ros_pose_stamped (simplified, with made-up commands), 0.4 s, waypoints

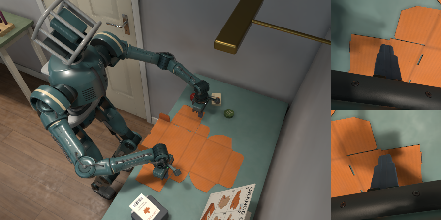R 570 -155 855, 8 3 -100, -1 -100 -3, 0. L 574 250 855, 6 -2 -100, -2 -100 2, 0. Base. Camera 867 -659 2061, -31 55 -78, 89 46 -3
right_pose: {position: {x: 0.5697, y: -0.1547, z: 0.8553}, orientation: {x: -0.999, y: 0.004, z: -0.038, w: 0.017}}
right_gripper: {position: 0.0000}
left_pose: {position: {x: 0.5737, y: 0.2496, z: 0.8546}, orientation: {x: 0.999, y: -0.011, z: 0.031, w: 0.008}}
left_gripper: {position: 0.0000}
base: {forward: 0.0000, left: 0.0000, turn_left: 0.000}

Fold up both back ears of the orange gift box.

right_pose: {position: {x: 0.5994, y: -0.1653, z: 0.8156}, orientation: {x: -0.999, y: 0.003, z: -0.050, w: 0.008}}
left_pose: {position: {x: 0.6039, y: 0.2600, z: 0.8145}, orientation: {x: 0.999, y: -0.011, z: 0.043, w: -0.002}}
base: {forward: 0.0001, left: 0.0001, turn_left: 0.000}
